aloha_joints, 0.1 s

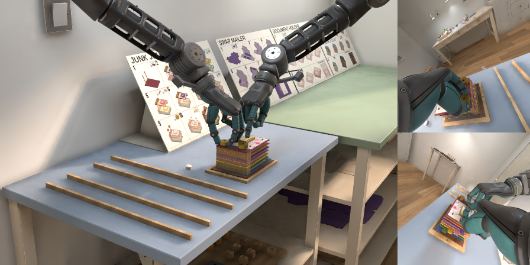R joints 16 59 -78 111 88 -34 -81, 182 -133 77, -5 15 -99, -25 95 16, 0, tips 33 78 95, 29 110 121, 5 40 64, -10 38 59. L joints 68 16 -131 105 92 -31 -68, 158 1 88, 0 1 -100, 83 56 1, 17, tips 16 -31 124, 24 -63 126, 6 -62 125, -10 -43 55. Torso joints 648. Base. Camera -704 787 496, 74 -60 -32, -63 -78 0
[1.181, 0.272, -2.292, 1.825, 1.614, -0.544, -1.182, 0.17, 0.016, -0.031, 0.124, 0.024, -0.063, 0.126, 0.006, -0.062, 0.125, -0.010, -0.043, 0.055, 0.281, 1.034, -1.361, 1.940, 1.535, -0.586, -1.416, 0.00, 0.033, 0.078, 0.095, 0.029, 0.110, 0.121, 0.005, 0.040, 0.064, -0.010, 0.038, 0.059, 0.648, 0.000, 0.000, 0.000]

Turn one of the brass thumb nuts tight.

[1.128, 0.214, -2.210, 1.740, 1.713, -0.815, -1.526, 0.02, 0.016, -0.042, 0.121, 0.022, -0.054, 0.123, 0.006, -0.057, 0.123, -0.010, -0.043, 0.056, 0.284, 1.031, -1.369, 1.940, 1.496, -0.584, -1.385, 0.00, 0.033, 0.078, 0.095, 0.028, 0.103, 0.123, 0.005, 0.040, 0.064, -0.010, 0.037, 0.059, 0.647, 0.000, 0.000, 0.000]
